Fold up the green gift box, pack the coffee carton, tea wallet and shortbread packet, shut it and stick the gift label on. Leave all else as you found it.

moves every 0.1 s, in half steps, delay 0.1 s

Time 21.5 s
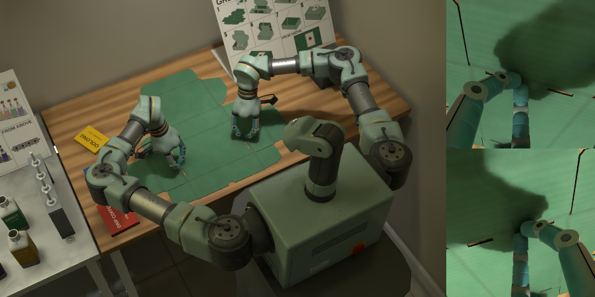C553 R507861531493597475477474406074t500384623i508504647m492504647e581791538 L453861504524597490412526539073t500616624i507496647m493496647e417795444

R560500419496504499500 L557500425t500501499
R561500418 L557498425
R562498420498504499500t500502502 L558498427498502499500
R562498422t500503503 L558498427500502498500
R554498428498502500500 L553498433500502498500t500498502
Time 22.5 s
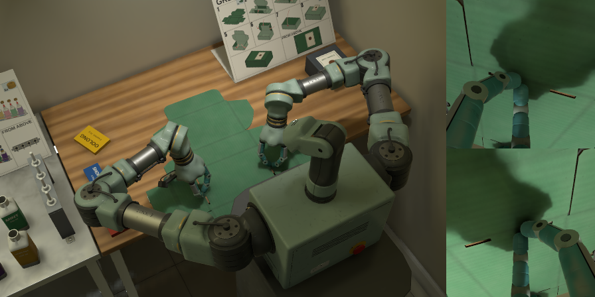C553 R525861506493596474475473407074t500383622i508504647m492504647e597794538 L471860481524596489413527541074t500618622i507496647m493496647e412799433

R510438499t500499500 L496438493t500499501
R520410491t500499499 L495410479
R527410483t500501501 L496410468
R521438484 L500438475
Rt500501500 L500472485t500501500
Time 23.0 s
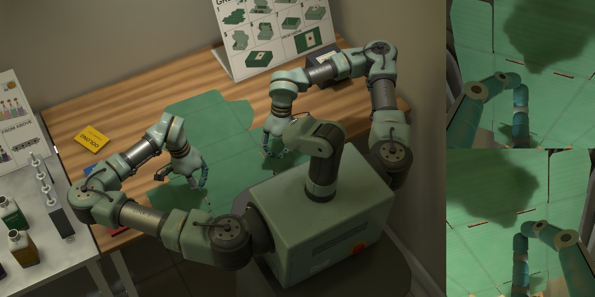C553 R528847505492596474475473407074t500383623i508504647m492504647e600787538 L470847478525596489413527541073t500617623i507496647m493496647e410792431

Rt500500499
Rt500498498 Lt500499500
hold
Lt500502499
Rt500501500
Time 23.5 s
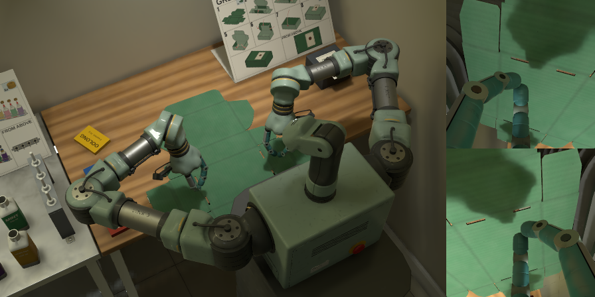C553 R529845505493596473475472407075t500382622i508504647m492504647e601785538 L469845477525596489413527541070t500613627i507496647m493496647e410790430

Rt500501501
R500498498t500499499 Lt500501499
Lt500500499
hold
Lt500502498
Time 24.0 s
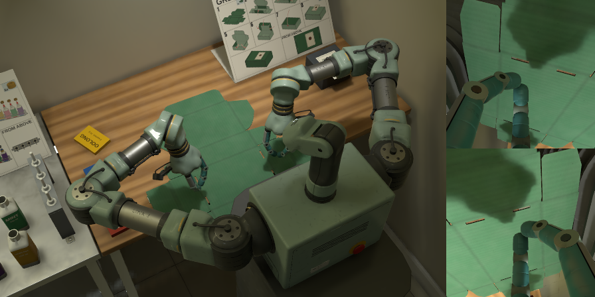C553 R529845504493596473475472407075t500382622i508504647m492504647e601785538 L469845477525596489413527541070t500612627i507496647m493496647e410790430

hold
hold
hold
Lt500499501 B495506496
Lt500499501 B485517490
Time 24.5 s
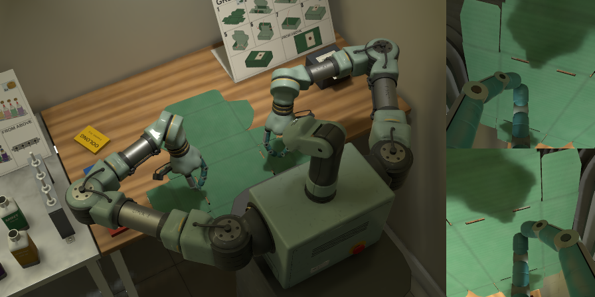C553 R529845504492596473474472407075t500382622i508504647m492504647e601785537 L470845477525596488413527541074t500618622i507496647m493496647e409790430

B478526485
B477527484
R496494491 L496496491 B483520488
Lt500501499
hold
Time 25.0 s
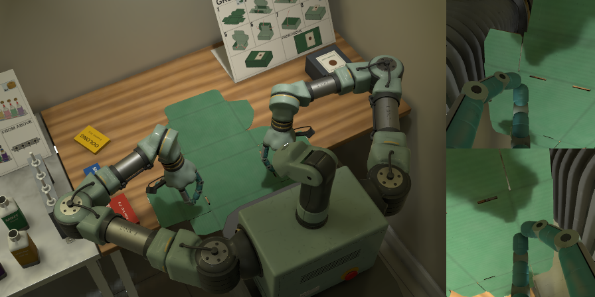C553 R527844489492596475470474408075t500382622i508504647m492504647e601785522 L466845465525596488415527545073t500617623i507496647m493496647e405790423

hold
Lt500500501
hold
hold
hold
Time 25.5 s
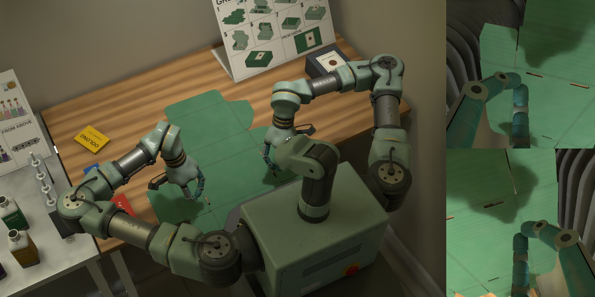C553 R528845492491596474470472409075t500382622i508504647m492504647e601785522 L467845467524596487415527545073t500617623i507496647m493496647e405790423

Lt500501499
hold
hold
hold
hold
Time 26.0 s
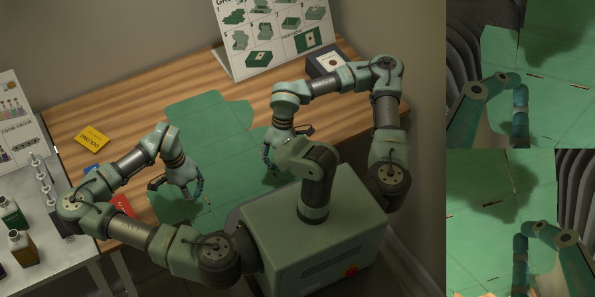C553 R527845492491596474470472409075t500382622i508504647m492504647e601785522 L467845467524596487415527545074t500618622i507496647m493496647e405790423

R498502490502496500500 L476500529501526506500
R494506485502490500500 L452502562503552512500
R493510479502486500500 L432502588504572515500
R492510477504486499500 L426502591504578517500
R492510475504486501500 L425502592505580519500
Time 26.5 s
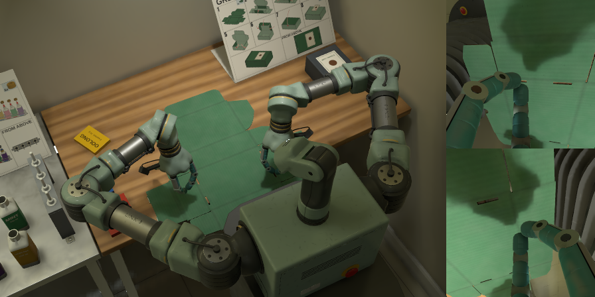C553 R526847489494596475476474406075t500382622i508504647m492504647e598785522 L457846480512598483434521572074t500618622i507496647m493496647e409783432

R492510475504486501500 L426502589505582519500
R492510475504484501500 L426502589505582519500
R492510475504484499500 L426502589505582519500
R492510475502486500500 L426502589505580519500
R492510475502486500500 L424502590505580519500
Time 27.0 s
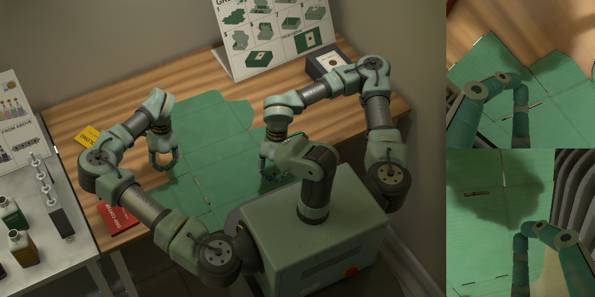C553 R524849484496597477487476404075t500383622i508504647m492504647e592786523 L440847499489598485484513598074t500618622i507496647m493496647e419775445

R492510475504486499500 L426502589505580519500
R492508475504484499500 L426502589505580519500
R492508475504486499500 L425504587504582517500
R490510478504486501500 L424504588504582517500
R490510478504486501500 L424506588506582517500
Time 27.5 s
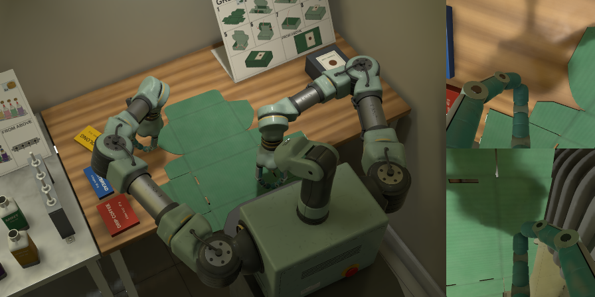C553 R522852480499598479496479402075t500383622i508504647m492504647e586787523 L425848517473596498535512593074t500618622i507496647m493496647e425774451

R490510476502484501500 L425504587507580519500
R492510475502484500500 L425504585507580519500
R492510477502486500500 L428504581504576517500
R496506485 L449504557503554514500
R498502490502496500500
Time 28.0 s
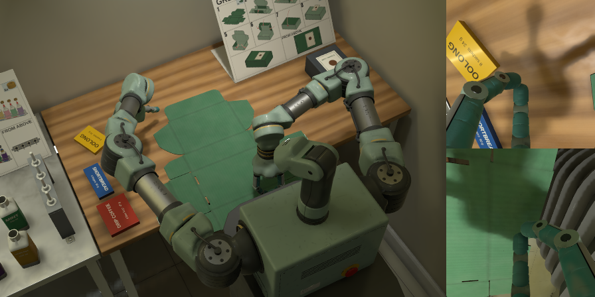C553 R520854476501598481507481402075t500383622i508504647m492504647e580788522 L408849537466592519579517559074t500617622i507496647m493496647e429779456

hold
L502496500502504500500
hold
hold
hold
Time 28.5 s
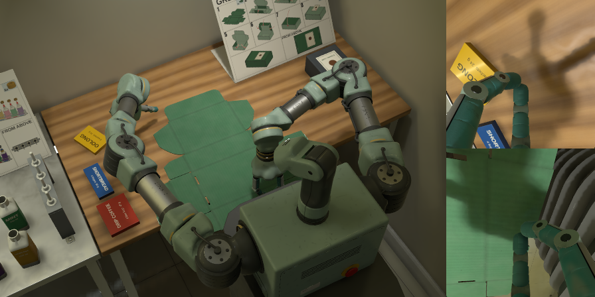C553 R520855475502598481508481402075t500383622i508504647m492504647e578788522 L407849540466591523583517553074t500617622i507496647m493496647e430781456

hold
hold
R502498500
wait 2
R501516498
R500534498
R500544498
R500538500 L501498498
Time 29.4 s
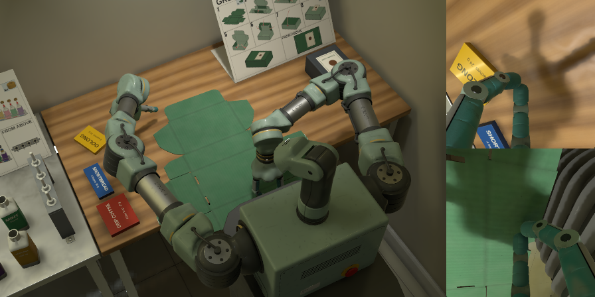C553 R520858475502598481508481402075t500383622i508504647m492504647e578789522 L407850540467591523583517553074t500617622i507496647m493496647e430781456

R501528498506502500500 L500500500500502502500
R501520496515502502500 L501500504502506501500
R503516495519500501500m501499500 L500502508502510501500
R503514495521500501500t500501501m501498500 L500502508502510501500
R503514495519500501500m502498500 L498502509502510501500
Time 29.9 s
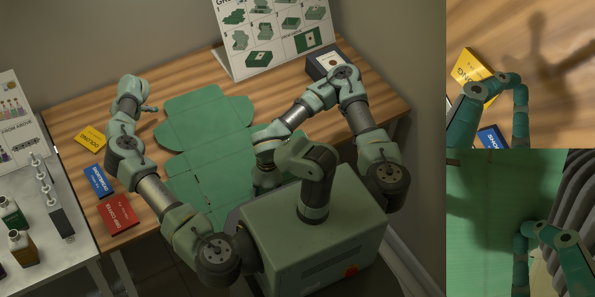C553 R520864475501600491507490401074t500382622i508504647m493504647e574792522 L406850541467591525585517549074t500617622i507496647m493496647e430782457

R501516498519502501500t500501502m502498500 L500502508502510501500
R501516498519502501500 L501502510502510501500
R501516498519502501500t500502503 L501502510502510501500
R501514498519502501500t500501501m501498499 L501502510502510501500
R501514498517502502500 L500502508502510501500
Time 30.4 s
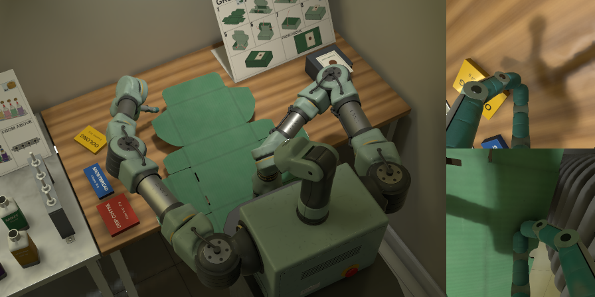C553 R520867475500600504506504400074t500382622i508504647m494504647e569792521 L406851543468590528588517544073t500617622i507496647m493496647e431783457

R502510500513502501500
hold
L502496500500502500500
hold
hold
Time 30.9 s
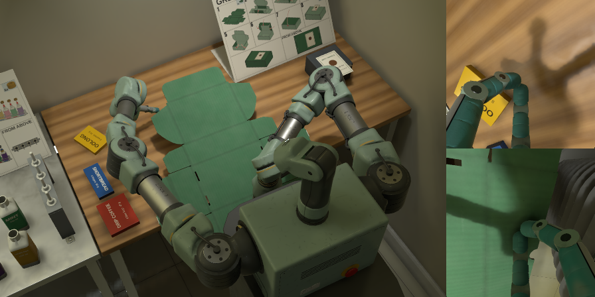C553 R519868475499599512505512401073t500383622i508504647m494503647e564792520 L405852545469590530590517541073t500617622i507496647m493496647e431785457

L503498497
hold
L506498499
L527500508503500497500
L550502518506500492500
L569504526508500490500
L571498525507500488500
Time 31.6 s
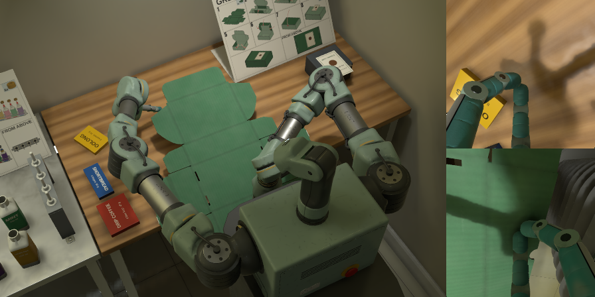C553 R519868475499599512505512401073t500383622i508504647m494503647e564792520 L410853547471590532590514541073t500617622i507496647m493496647e433785459

L556470508503502487500
L538436488496504485500
R502500500498500499500 L525408475492504484500
R502500500496500499500 L519400468488504485500
L519400468488506485500
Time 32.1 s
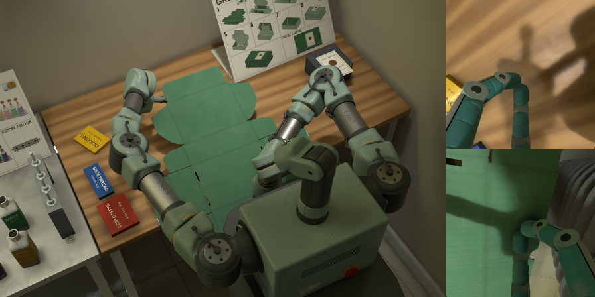C553 R520868475499599511505512401073t500383622i508504647m494503647e563792520 L420845548480592532592506539073t500617622i507496647m493496647e432780458

Rm499502500 L519400468486508485500
R504500499492498502500m499502500 L522404463482520486500
R504498499489496505500t500501502 L524408457479534489500
R504498499487496507500 L524428459480538493500
Rt500503504m501500500
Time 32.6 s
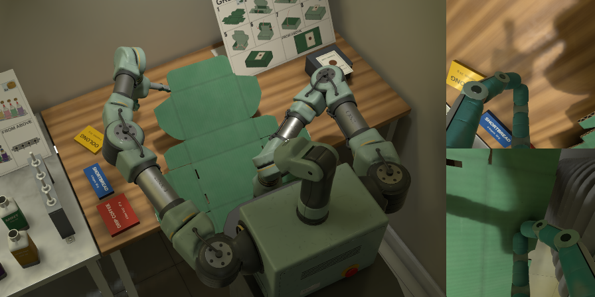C553 R520868475498600509506509401075t500382621i508504647m492504647e567792520 L424823539494597522597501526073t500617623i507496647m493496647e432765456

R500502502490498502500t500505505
hold
R500504502t500503504
R502498500500500500500t500502502
Rt500502503
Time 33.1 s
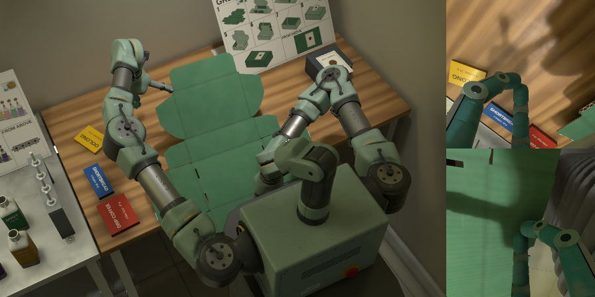C553 R520867475495600508506508401075t500382621i508504647m493504647e568792520 L425820537496598518598501518073t500617623i507496647m493496647e433764456

Rt500502502
Rt500501501
Rt500500499
Rt500499499 L503496497
R500504500488498501500 L508486490496510499500
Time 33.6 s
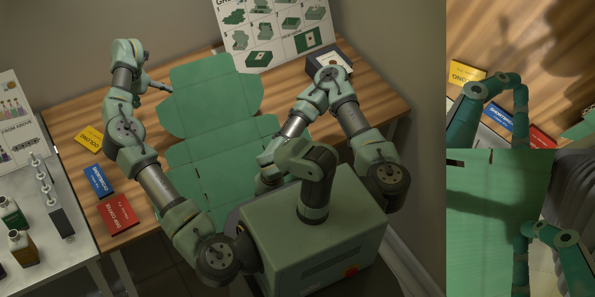C553 R520867475495599510505510401073t500384624i508504647m493504647e567792520 L425820537496598518598501518073t500617623i507496647m493496647e433764456

R502508500478496502500 L515474480491524498500
R503502503470494506500t500501501 L522490474485538498500
R503496505466492511500 L526524475481548499500
R504492507462494514500 L532560479480552501500
R506488507459494517500 L535580485482554503500
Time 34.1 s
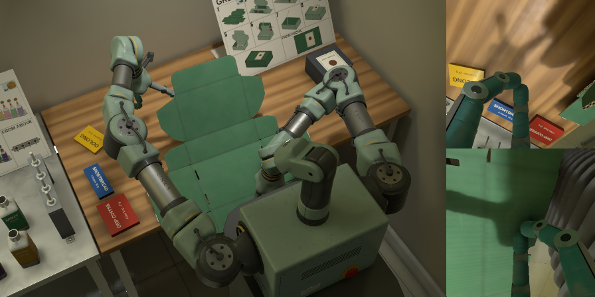C553 R520866475491600497508498400075t500381620i508504647m493504647e579795522 L429820533500600509600500496073t500617623i507496647m493496647e435764458

R506488507457496519500t500502503i499499500 L541584490486554502500t500501499
R506488507456498522500i498499500 L543586491490554502500
R505490505458500523500t500504504i497498500 L555580498494552501500
R505494505465502525500t500505506 L569568505496548501500
R505500503472504526500i497498499 L584552505499540502500
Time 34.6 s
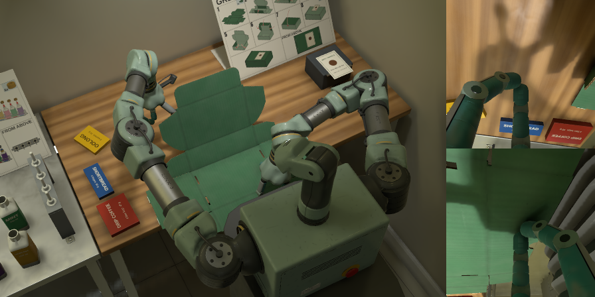C553 R520862476475594475513477404074t500382621i507504647m493504647e599800521 L438838532500600501591500459073t500616623i507496647m493496647e438773461

R504504501475504525500i499499499 L594536503503530505500t500501499
R504506501479502524500t500503503i500500499 L600520495506520509500
R504510499481502523500t500501501 L602510488509514510500t500501499
R506512499484502525500t500500501 L602510480510502514500
R505512497482504525500t500499500 L600518472513490519500
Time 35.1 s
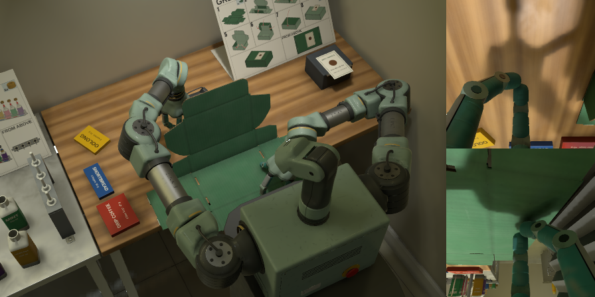C553 R520860476458586469516473405074t500383622i507504647m492504647e611805517 L455845532496600503582505443072t500615625i507496647m493496647e440773463

R503512497483504523500 L596520463517482525500t500501498
R503512497484502519500t500502502 L591516454520478528500
R501512498485502512500t500503503 L568510460516482523500t500501499
Rt500502503 L541506473
hold
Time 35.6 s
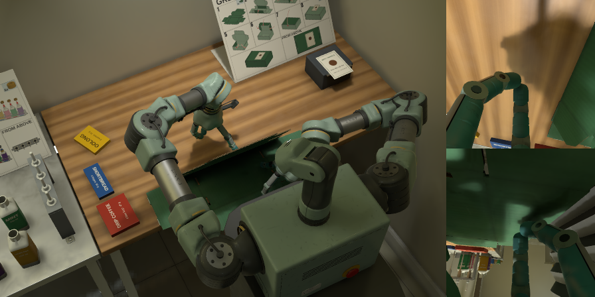C553 R521860476443576468519475405074t500383622i507504647m493504647e622811512 L475848524478597512585526454072t500615624i507496647m493496647e446769466

Lt500501499
Rt500501501 L500498498500500502500
hold
Rt500500501
R500512498488498493500 L487498505500502498500
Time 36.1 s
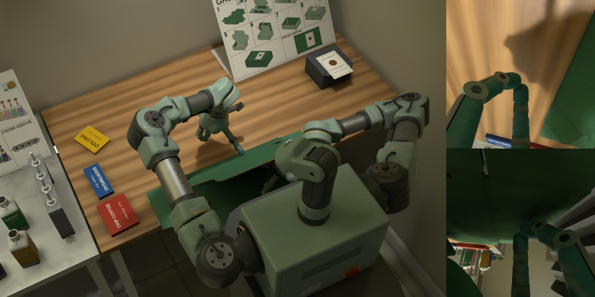C553 R521860476442575468519474405074t500382622i507504647m493504647e623811511 L476848523476596513585527455073t500616623i507496647m493496647e447768466

R499512496488498485500e474492513 L452494523492508486500
R497510497490496476500t500501501 L410486536486510477500
R495508497491496465500t500501501 L379476535485508473500
R495508495493494458500 L368466524490500478500
R495508495495494456500 L371452513500484485500
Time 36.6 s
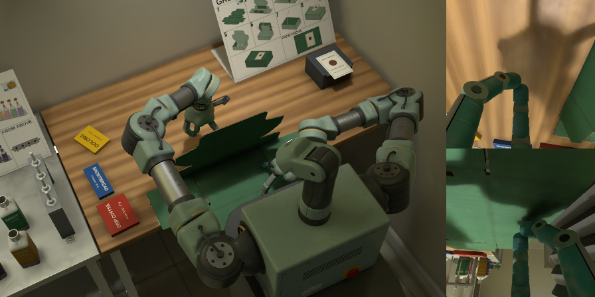C553 R521860476450581469517474405074t500382621i507504647m493504647e617808515 L465847528486599507585515450073t500617623i507496647m493496647e441770463

R497508495497496457500 L374442508506470492500
R497506495498496461500 L377436505509460496500
R497506495499496463500t500501502 L382430499510456498500
R499502494500496467500t500502502 L399416487514452505500
R499498494503498470500t500503503 L417402474518446512500
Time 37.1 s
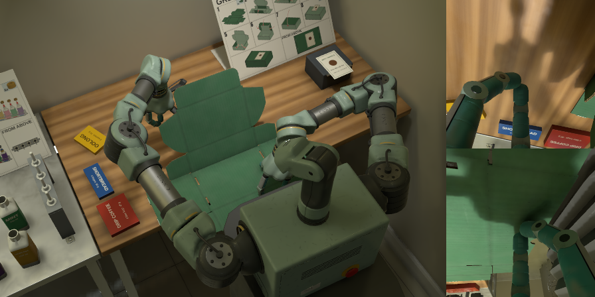C553 R520860476477593472512474404074t500382622i507504647m493504647e595798521 L435834531493599508596509472073t500617623i507496647m493496647e431766455

R499496494506498474500t500504504 L435388465519444518500
R500492494507498478500t500502503 L447386456518440520500
R500488494508498482500 L466398441513442517500e484438453
R499482496507498486500 L486416423507442513500
R499478496505500488500t500500499 L516442401497444505500
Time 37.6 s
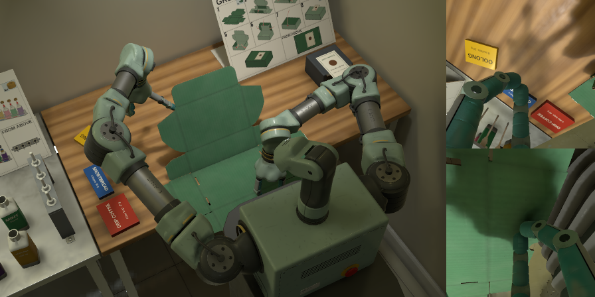C553 R520859475494597477509478403072t500385625i507504647m493504647e583793522 L422812522476596514596522516073t500617623i507496647m493496647e425751443

R500474498t500498498 L537460385490446501500
R500474500501500496500t500497497 L550472374486448495500
R502474500501500496500 L555476370486448493500
R502474500t500501500 L557476370483448492500
R500472498501500496500 L557478370483446492500
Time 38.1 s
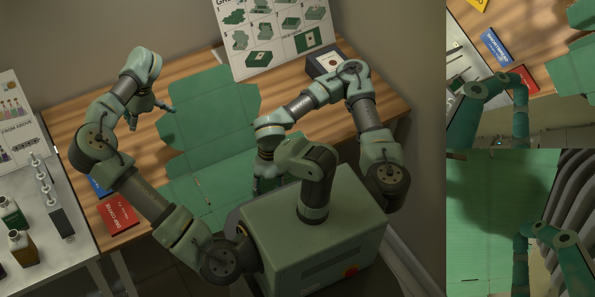C553 R520855475499598479508479402074t500383622i507504647m493504647e580788523 L430804497474597498583523550073t500617623i507496647m493496647e421742430

R500474498t500501500 L555476370483446492500
R500476498499498496500t500495496 L552480381486452493500
Rt500494495 L535486419488468495500
R502490500t500497497
hold
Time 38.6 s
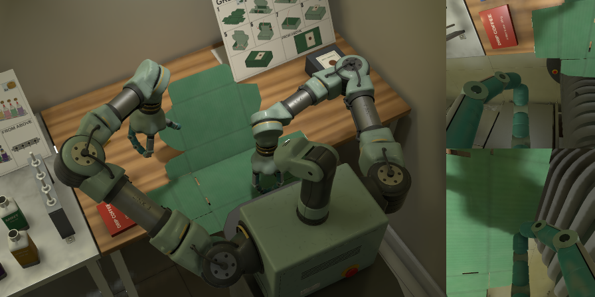C553 R520850475502598479508479403073t500383623i507504647m493504647e579785522 L439800473482597482564526573073t500617623i507496647m493496647e417739422

Rt500501501
Rt500500499 L504498499
hold
B494500500
Rt500495495 B480500501
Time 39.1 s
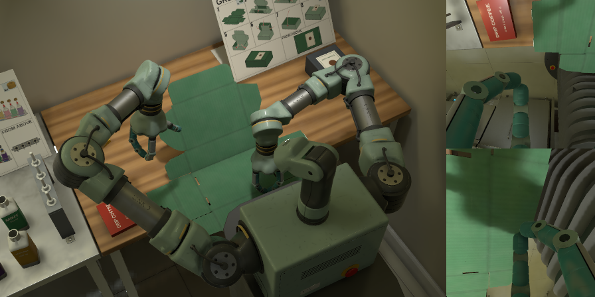C553 R520850475502598479508479403070t500388627i507504647m493504647e580785522 L440800473483597480563526573073t500617623i507496647m493496647e418739421

Rt500494495 B465500501
Rt500495495 B454501501
B450501502
Rt500501500 B454501502
Rt500499499 B466500501
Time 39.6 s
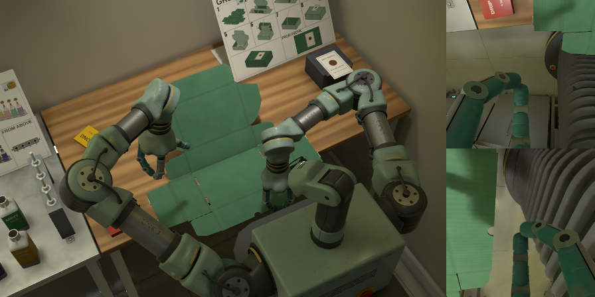C553 R529849455502598479509479403073t500384623i507504647m493504647e588785501 L449800451483597481563526573073t500617623i507496647m493496647e427739399

B482500500
hold
hold
Rt500500501
hold
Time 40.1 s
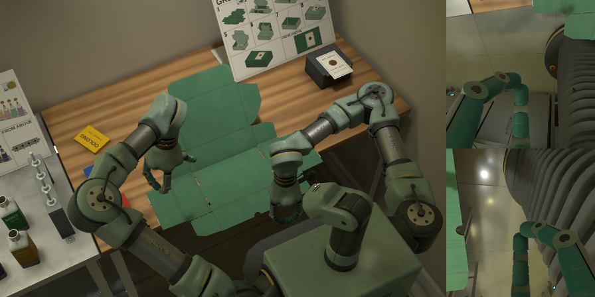C553 R530851451502598478508478403074t500382622i507504647m493504647e590785497 L450801448483596480563526573073t500617623i507496647m493496647e429739396

R505494488502500501500t500501501
R504496493t500501501
Rt500500501
hold
hold
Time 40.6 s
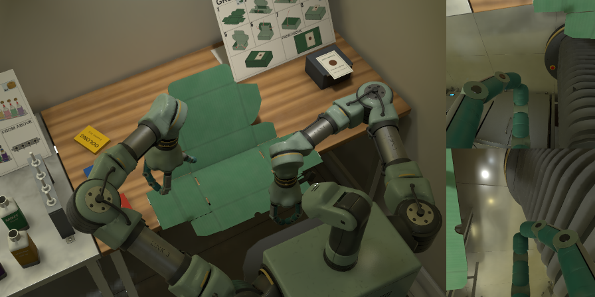C553 R531850449502598479509479403073t500384623i507504647m493504647e590785497 L451800446483597480563526573073t500617623i507496647m493496647e429739395

Rt500501501
Rt500501500
Rt500500499
R501498496500498500500t500498499 L508506508500504500500
R501502487500488500500t500495495 L525530541500518498500
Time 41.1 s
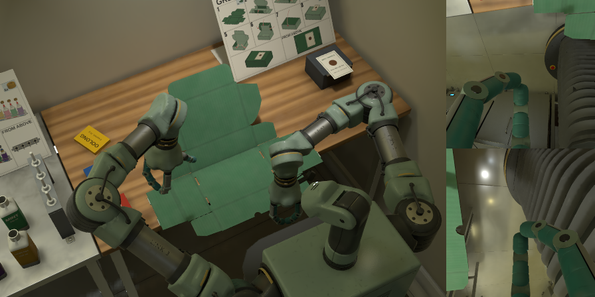C553 R531850450502598479508479403070t500388627i507504647m493504647e590785497 L451800447483597480563526573073t500617623i507496647m493496647e429739396

R501504479500480500500t500496496 L542556574499532496500
R504506474498474500500t500500499 L556572595501540496500
R503508472498472499500t500503502 L559576602501544496500
R503508470498472499500t500501500 L562578604503544495500
R502506468500472498500t500494495 L561578602503546495500
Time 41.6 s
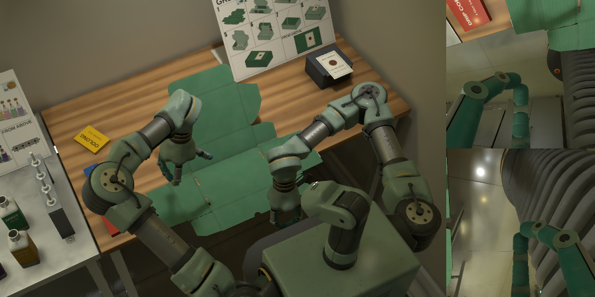C553 R531851446505598479521478405069t500389628i507504647m493504647e586785497 L459812461481597483577525558073t500617623i507496647m493496647e435745410

R502506468500472500500t500494495 L561578602502544493500
R502506468498472500500t500495495 L559578602502544493500
R502506468498470500500t500499499 L557580603503544495500
R502506468498470499500t500498499 L552586596503542495500
R500506469500472498500 L539600579501532498500
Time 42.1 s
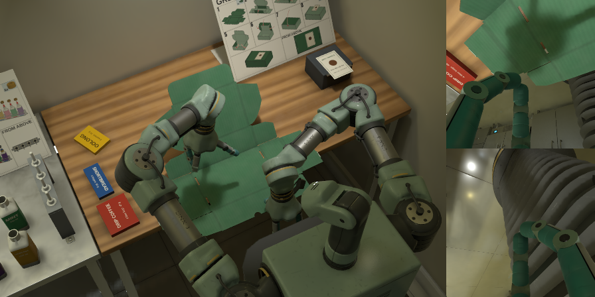C553 R531853439510597479543477413073t500383623i507504647m493504647e577785495 L473831486481598491594521527073t500617623i507496647m493496647e451760433

R500506469500472498500t500501500 L523616558501522498500
R500506469498472500500t500502501 L508630537
R501506473498474500500t500503502 L497624521
R501504481 L496584509
R501502489500492500500t500494495
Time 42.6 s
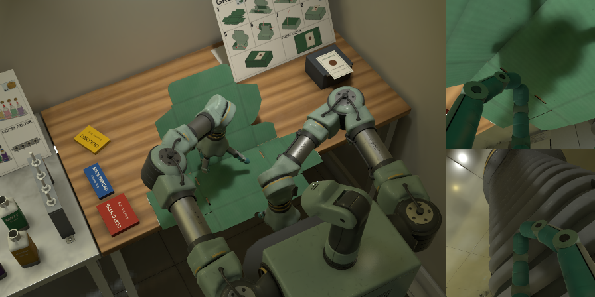C553 R531855433515597481560476423069t500390629i507504647m493504647e570786493 L476856497482598493597519515073t500617623i507496647m493496647e457778441

Rt500494495
Rt500495495
hold
Rt500498498
R500520500503500503500 L501506498500500502500
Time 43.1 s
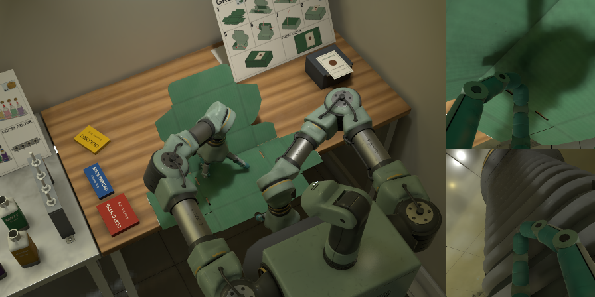C553 R531855433515597481561476425072t500385624i507504647m493504647e570786493 L476859497482598494597519515073t500617623i507496647m493496647e457778441

R500552500508500506500 L501516498500502506500
R500580500511500510500 L501524498498502509500
R498592500513500511500 L501526498499500511500
R494580510516500512500 L501522498498500509500
R488558524518500514500
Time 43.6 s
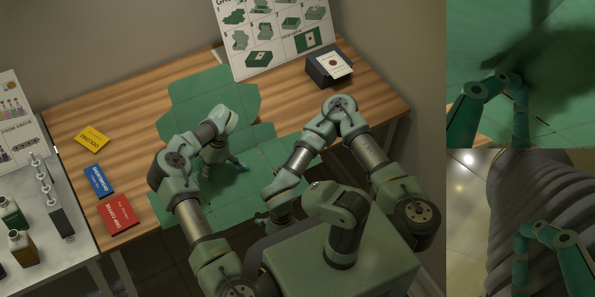C553 R531869433510599487562484423074t500382622i507504647m493504647e568795492 L476861498477597494596524514074t500618621i507496646m492496647e460780442

R483542537518500514500 Li501499501m502499500
R480534542518502514500 Lt500498502m503499500
R486506533513500511500 Li501498502
R492466517508500508500 Li502499503m504499500
R496434509503500503500 Lt500498502m505500500
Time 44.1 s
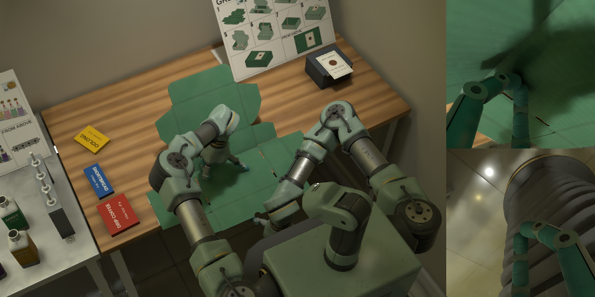C553 R527876440501600499563499422074t500382622i507504647m493504647e569795492 L476861498478597494596523514073t500617622i506495646m492495647e460780442

R496420509498500500500
R490418519495500497500 Lt500501499i502501499m501501498
R484418527495500495500 Lt500501499i502502498m502503497
R477426539492500494500 Lt500500501i503503498m502503496
R472434551492500492500 Li503503499m503503497
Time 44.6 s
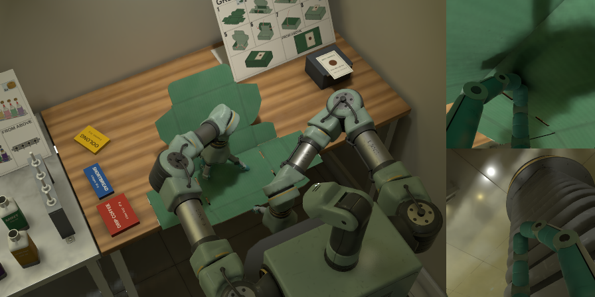C553 R526861444503600497562496422071t500387627i507504647m493504647e573784494 L476862498478597493596523514074t500618621i507496645m492496646e460780442

R467450564490498492500 Lt500497504i503503502m504503499
R465464573490498494500 Lt500495505i502503503m504502501
R464486575493500496500
R464506575
R472514559 Lt500500501i500500501m499499501
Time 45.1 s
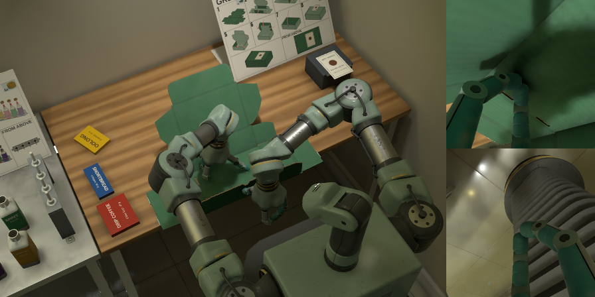C553 R520853456508599489562486423070t500388628i507504647m493504647e575778494 L476861498478597494596523514072t500617622i507496646m494496647e460780442

hold
R494506516500500500500 Lt500499501i501501501m498499500
Lt500497503i502501501
Li503501502
Li505501503
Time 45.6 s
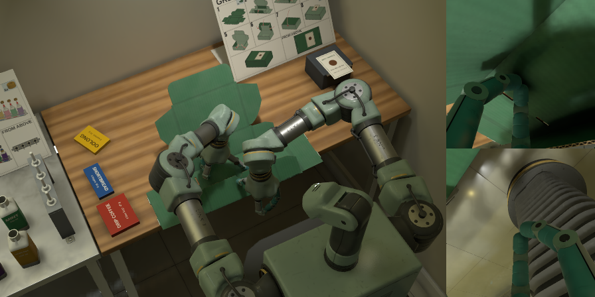C553 R518855462508599490563487423072t500385625i507504647m493504647e575779494 L476861498478597494596523514073t500617622i506496646m492496646e460780442

R506496490
R524480448495502495500e498488499
R548460413490500492500
R571436414486498487500
R588420448486494487500
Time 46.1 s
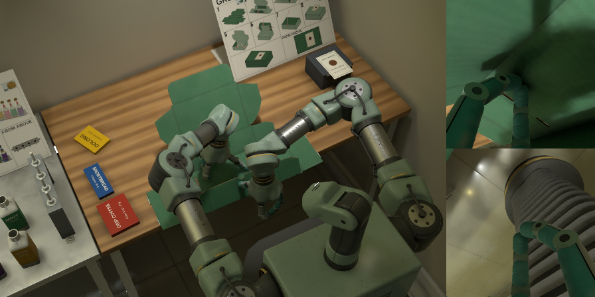C553 R522851453510599487562483424074t500383622i507504647m493504647e576776494 L476861498478597494596523514073t500617622i505495646m492496646e460780442

R601416501489490490500
R612426543492482494500
R619448577495476495500
R620468595497472497500
R620482605499470496500
